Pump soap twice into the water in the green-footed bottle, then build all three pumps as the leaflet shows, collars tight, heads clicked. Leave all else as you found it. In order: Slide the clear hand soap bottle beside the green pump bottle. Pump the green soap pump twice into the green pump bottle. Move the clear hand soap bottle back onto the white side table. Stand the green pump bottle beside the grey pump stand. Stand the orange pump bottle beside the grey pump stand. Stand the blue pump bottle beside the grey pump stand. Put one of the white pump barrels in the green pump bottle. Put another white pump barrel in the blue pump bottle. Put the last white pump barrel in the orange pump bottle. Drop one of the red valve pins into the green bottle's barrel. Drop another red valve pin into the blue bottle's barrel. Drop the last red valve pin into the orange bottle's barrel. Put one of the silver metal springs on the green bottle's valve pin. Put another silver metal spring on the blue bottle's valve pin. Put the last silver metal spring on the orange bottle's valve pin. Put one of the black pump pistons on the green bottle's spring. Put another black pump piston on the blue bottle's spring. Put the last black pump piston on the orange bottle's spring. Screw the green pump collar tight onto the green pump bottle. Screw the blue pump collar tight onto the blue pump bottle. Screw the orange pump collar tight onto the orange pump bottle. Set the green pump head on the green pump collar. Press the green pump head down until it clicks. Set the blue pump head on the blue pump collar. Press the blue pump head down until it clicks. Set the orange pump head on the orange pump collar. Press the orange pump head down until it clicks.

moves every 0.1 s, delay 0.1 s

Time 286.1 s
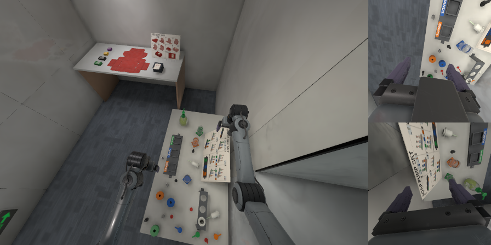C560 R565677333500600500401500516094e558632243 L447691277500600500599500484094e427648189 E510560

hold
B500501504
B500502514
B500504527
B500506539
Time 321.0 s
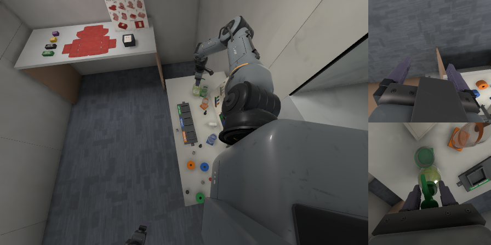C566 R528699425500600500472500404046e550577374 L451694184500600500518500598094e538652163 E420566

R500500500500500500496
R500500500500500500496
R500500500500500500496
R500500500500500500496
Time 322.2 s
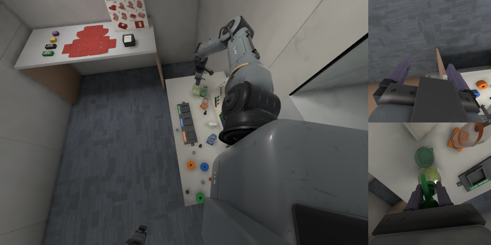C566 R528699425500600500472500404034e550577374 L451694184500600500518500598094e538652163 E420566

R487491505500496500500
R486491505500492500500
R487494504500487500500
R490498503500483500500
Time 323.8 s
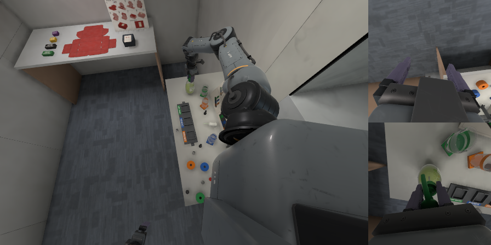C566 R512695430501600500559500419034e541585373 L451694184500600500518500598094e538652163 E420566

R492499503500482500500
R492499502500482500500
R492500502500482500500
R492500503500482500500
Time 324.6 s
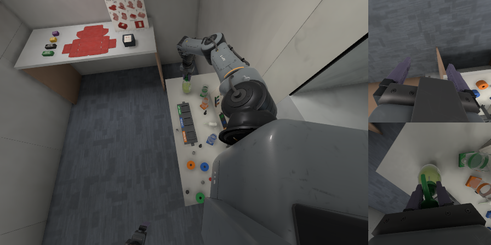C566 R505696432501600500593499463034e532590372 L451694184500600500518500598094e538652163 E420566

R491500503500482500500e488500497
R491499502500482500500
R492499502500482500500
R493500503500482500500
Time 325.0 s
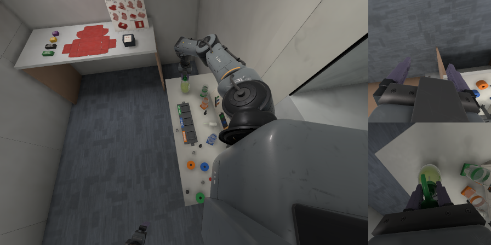C566 R502696432501600500600499491034e527591371 L451694184500600500518500598094e538652163 E420566

R493500503500483500500
R493500502500485500500
R495502502500490500500
R498505502500495500500
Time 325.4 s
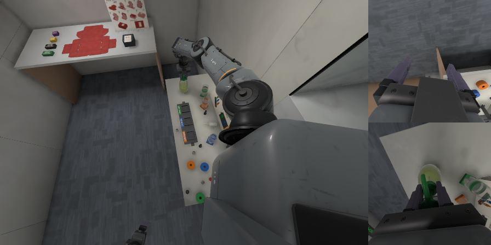C566 R499696433501600500599500517034e521593370 L451694184500600500518500598094e538652163 E420566

R499507500
R500506500
hold
R500500501
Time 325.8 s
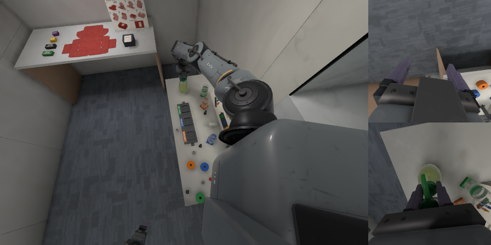C566 R498699433501600500598500522035e518596368 L451694184500600500518500598094e538652163 E420566

hold
hold
R500501500500500500519
hold
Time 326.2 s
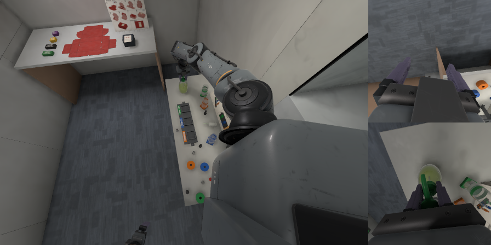C566 R498699434500600500598500522034e518596367 L451695184500600500518500598094e538652163 E420566

hold
hold
hold
hold
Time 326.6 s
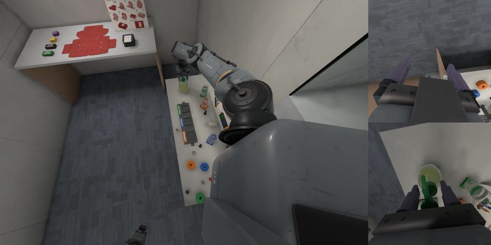C566 R498699434500600500598500522053e518597367 L451695184500600500518500598094e538652163 E420566

hold
hold
R500489500
R500476500
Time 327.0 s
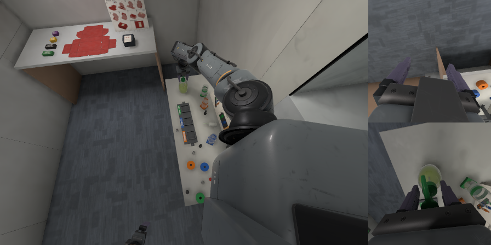C566 R498699434500600500598500522053e518597367 L451695184500600500518500598094e538652163 E420566

R501465502
R500462500
R501466499
R504473498500500500514
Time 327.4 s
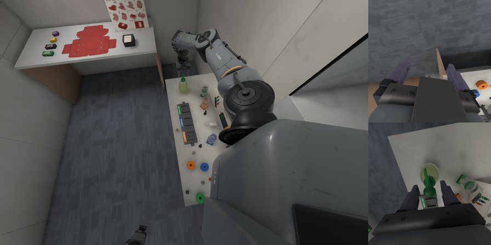C566 R498686434500600500598500522053e527585373 L451695184500600500518500598094e538652163 E420566

R510482497
R518491495500501500500
R526499492
R533505490499502500500
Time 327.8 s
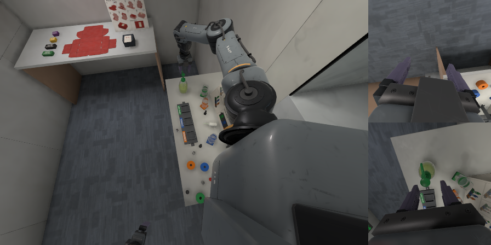C566 R502677432500600501598499521053e538578374 L451695184500600500518500598094e538652163 E420566

R540511489499502500500
R545515488500502500500
R547518487500503500500
R547519487
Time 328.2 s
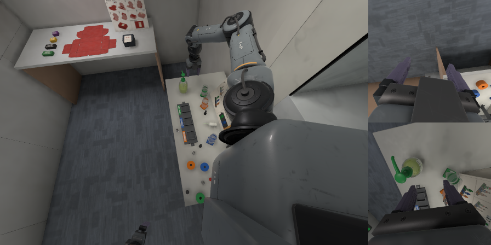C566 R519681428501600500598499518067e553572374 L451695184500600500518500598094e538652163 E420566

R543518487500502501500
R539516489500502500500
R530511492500502500500
R520506495e510498498
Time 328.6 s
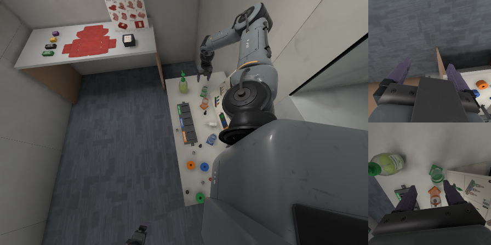C566 R539690422501600500599499515067e562567372 L451695184500600500518500598094e538652163 E420566

R511504498
R502503499
hold
R500500500
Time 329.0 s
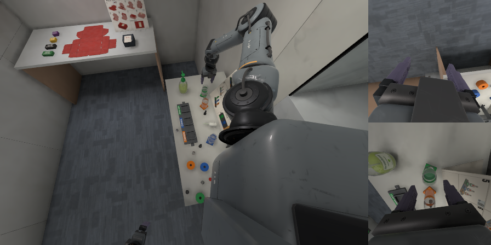C566 R544692421500600500599500514067e564567371 L451695184500600500518500598094e538652163 E420566

hold
hold
R500510500500503500500
R500519500500505500500
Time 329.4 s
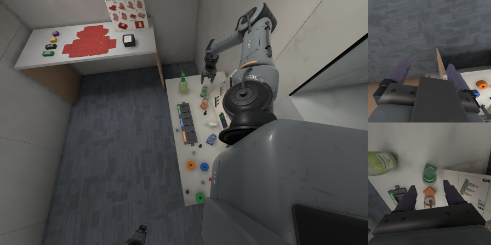C566 R544692421500600500599500514067e564567371 L451695184500600500518500598094e538652163 E420566

R500522500500506500500
R500520500500506500500
R500517500
R500514500500501500496
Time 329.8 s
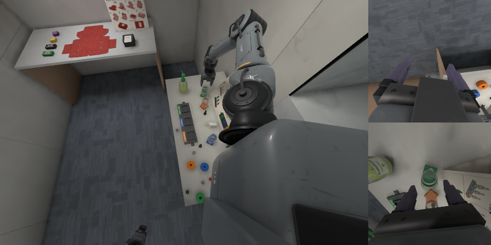C566 R545701420500600500600500505067e558572373 L451695184500600500518500598094e538652163 E420566

R500512500
R500511500
R500506500
R501502500501500500496
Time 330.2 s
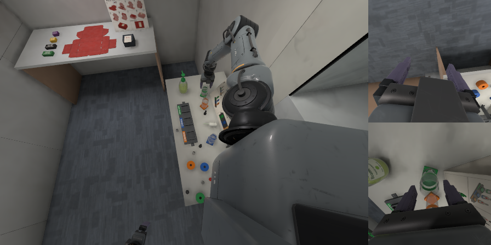C566 R544707420500600499600500504063e553576374 L451695184500600500518500598094e538652163 E420566

hold
R500500500500500500496
hold
R499500500500500500496
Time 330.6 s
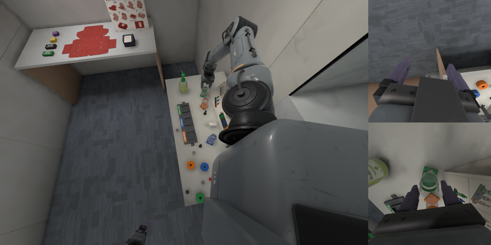C566 R545707420500600500600500504056e553576374 L451695184500600500518500598094e538652163 E420566

R500500500
R500500500500500500496
hold
R500500500500500500496
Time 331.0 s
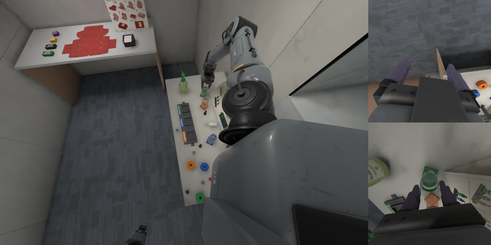C566 R545707421500600500600500504049e553576374 L451695184500600500518500598094e538652163 E420566

hold
hold
hold
R500490500
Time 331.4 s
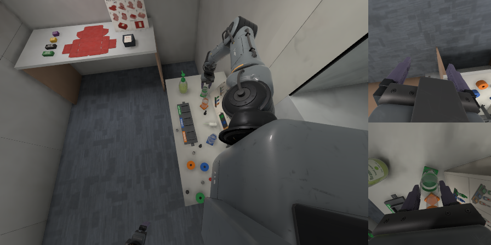C566 R545707421500600500600500504049e553576374 L451695184500600500518500598094e538652163 E420566

R499481499
R496479496500497500500
R490482491500494500500
R484489485500491500500
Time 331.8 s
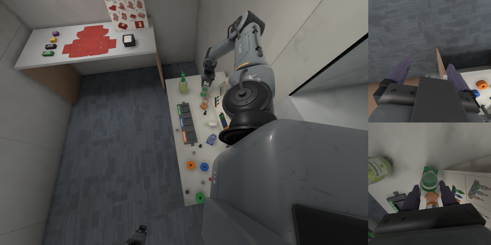C566 R544701420500600500600500506049e558572373 L451695184500600500518500598094e538652163 E420566

R480494481499488500500
R477496477499486500500
R474496475500484500500
R472497473500483500500
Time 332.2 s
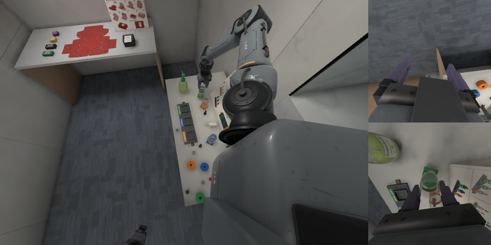C566 R534697410501600500596499527049e562568372 L451695184500600500518500598094e538652163 E420566

R471497472499483500500
R472496473499483500500
R475496475500484500500
R480496480500487501500
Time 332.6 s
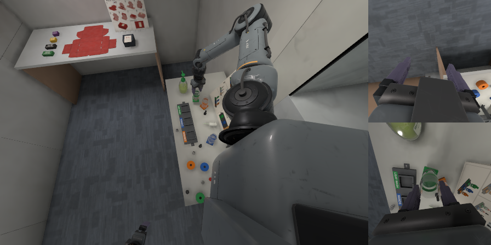C566 R523696399501600500588499548049e561568372 L451695184500600500518500598094e538652163 E420566

R486496486499491500500
R492498493500496500500
R497501497500499500500
hold
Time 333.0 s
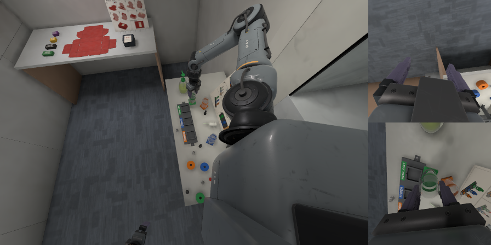C566 R516695393501600500580499560049e560568373 L451695184500600500518500598094e538652163 E420566

R501501501
hold
hold
R500499500
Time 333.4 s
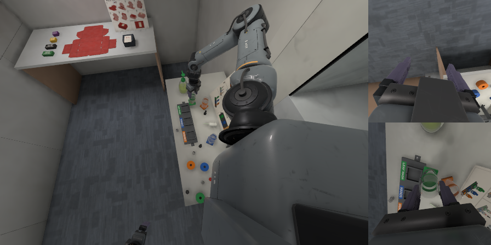C566 R516695393501600500580499560049e559568373 L451695184500600500518500598094e538652163 E420566

hold
hold
hold
R499500499
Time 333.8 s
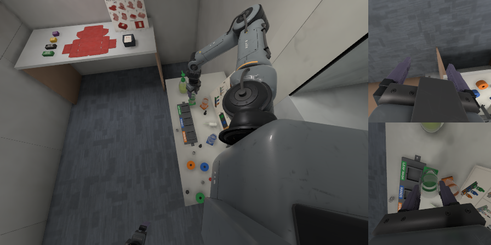C566 R516695393501600500580499560049e559568373 L451695184500600500518500598094e538652163 E420566

R493502495
R486504489
R481505486
R480505485
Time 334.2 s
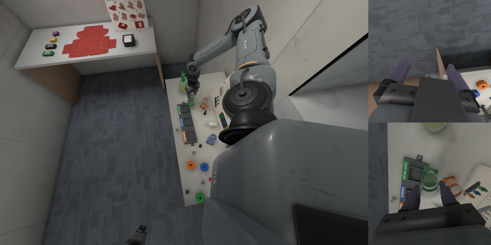C566 R512697389501600500580499560049e556570373 L451695184500600500518500598094e538652163 E420566

R480505486
R482505486
R486505489
R491505493
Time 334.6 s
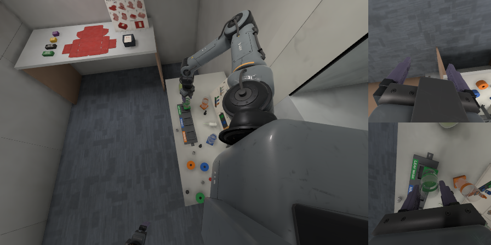C566 R504699383501600500580499560049e551574374 L451695184500600500518500598094e538652163 E420566

R496506497
R499507500
hold
hold
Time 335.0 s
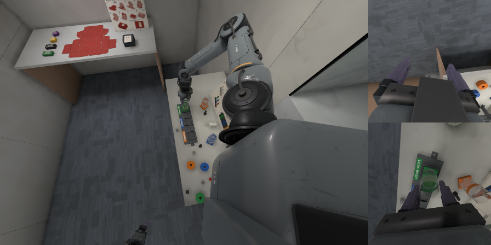C566 R502702382501600500580499560049e549575374 L451695184500600500518500598094e538652163 E420566

hold
hold
hold
R500500500
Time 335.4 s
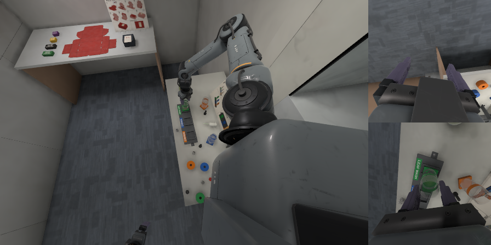C566 R502702382501600500580499560049e549575374 L451695184500600500518500598094e538652163 E420566

hold
hold
hold
R500504500
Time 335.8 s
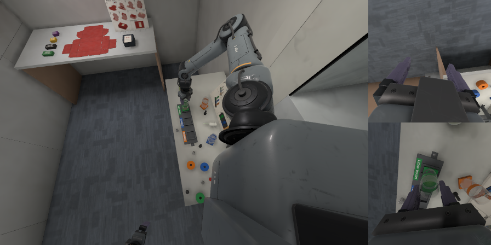C566 R502702382501600500580499560049e549575374 L451695184500600500518500598094e538652163 E420566

R500508500500500500515
R500506500
hold
R500501500
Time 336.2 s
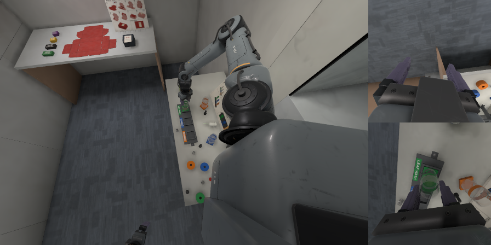C566 R502704382501600500580499560049e548577374 L451695184500600500518500598094e538652163 E420566

hold
R500500500
hold
hold
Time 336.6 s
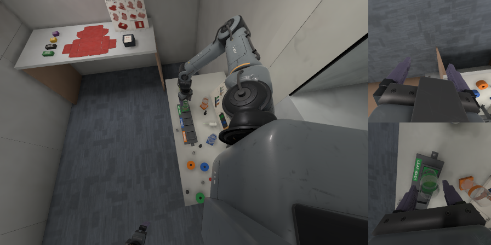C566 R502705382501600500580499560064e548577374 L451695184500600500518500598094e538652163 E420566

hold
hold
hold
hold
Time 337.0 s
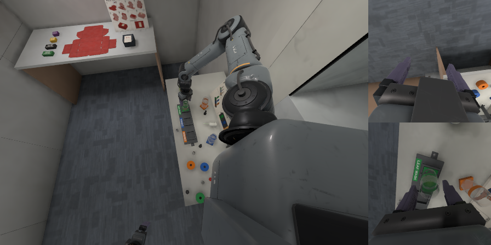C566 R502705382501600500580499560064e548577374 L451695184500600500518500598094e538652163 E420566

hold
hold
hold
hold
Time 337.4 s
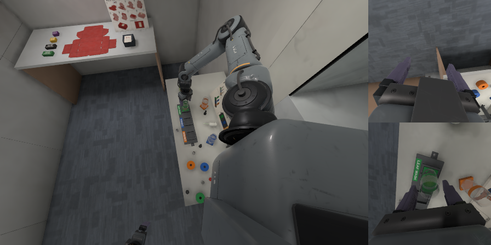C566 R502705382501600500580499560064e548577374 L451695184500600500518500598094e538652163 E420566

hold
hold
hold
hold
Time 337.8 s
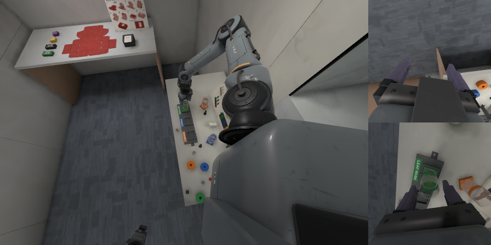C566 R502705382501600500580499560064e548577374 L451695184500600500518500598094e538652163 E420566

hold
hold
R500490500
R501481500500500500504
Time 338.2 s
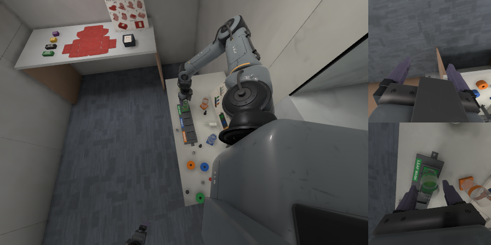C566 R502705382501600500580499560064e548577374 L451695184500600500518500598094e538652163 E420566

R505478502
R510481502
R516487503500499500500
R523493504500498500500e519491497
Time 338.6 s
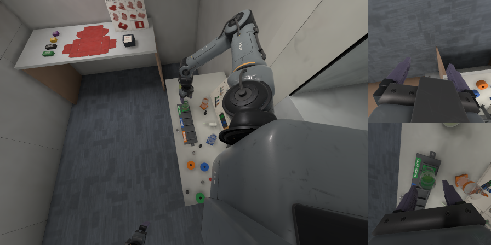C566 R504696382501600500580499560068e554572374 L451695184500600500518500598094e538652163 E420566

R533497506500498500500e523491496
R540498508500498500500e526485493
R544497509500497501500
R547498509499496500500
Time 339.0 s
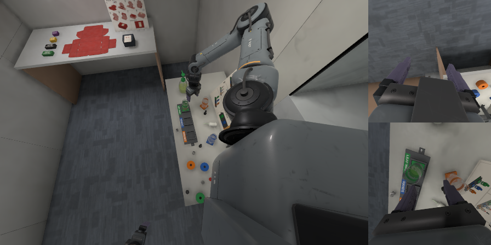C566 R518693385501600500578499563068e564566372 L451694184500600500518500598094e538652163 E420566

R545497509499497500500
R540497508500498500500
R530497506500498500500
R520497504e510494495
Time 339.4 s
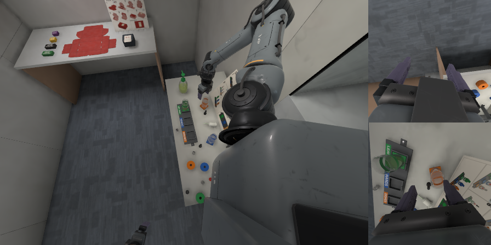C566 R538692389500600500575500566068e572559368 L451694184500600500518500598094e538652163 E420566

R510499502
R503502501
R500502500
hold
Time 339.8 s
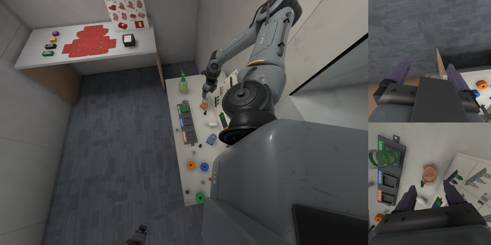C566 R543692390500600500574500567068e574557367 L451694184500600500518500598094e538652163 E420566

hold
R500490500
R500479500
R500470500
